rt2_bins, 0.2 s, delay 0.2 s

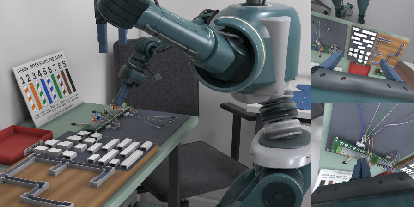R 495 -144 857, 35 34 -87, -70 72 -1, 4. L 353 200 1126, 0 0 -100, 0 100 0, 110. Base. Camera -212 1418 1376, 33 -90 -29, -94 -35 1

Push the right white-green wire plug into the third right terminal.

0 128 128 127 128 128 128 255 128 128 128 128 128 128 0 128 128 128
